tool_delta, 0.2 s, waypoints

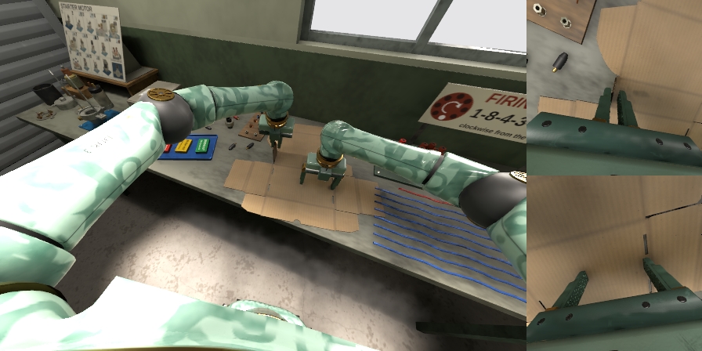R 189 496 361, 1 100 4, 97 0 -23, 96. L 49 445 506, 6 98 20, 98 -1 -22, 12. Base. Camera 511, 0 78 62, 100 0 0

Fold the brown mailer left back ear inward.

R500500511499500500501 L501500502500500500497 B500500500
